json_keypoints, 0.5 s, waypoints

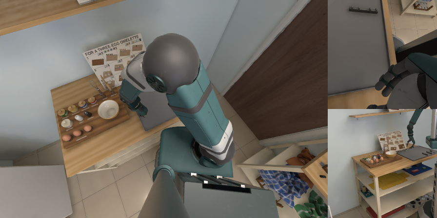R 262 370 1024, 13 53 -84, -23 -81 -54, 27, tips 15 26 124, 21 68 125, 4 67 125. Base. Camera -2 178 1727, 39 4 -92, 10 -100 0
{"arm": {"points": [246.1, 307.2, 1124.7, 266.9, 389.4, 1036.6, 256.2, 351.4, 1011.2], "thumb": [15.4, 25.5, 124.0], "index": [21.5, 67.5, 124.9], "middle": [3.6, 67.4, 125.2]}, "base": [0.0, 0.0, 0.000]}

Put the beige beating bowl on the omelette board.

{"arm": {"points": [243.1, 283.5, 1133.3, 266.5, 364.9, 1045.0, 254.3, 326.7, 1019.4], "thumb": [15.2, 25.5, 123.9], "index": [21.4, 67.6, 124.9], "middle": [3.3, 67.6, 125.0]}}
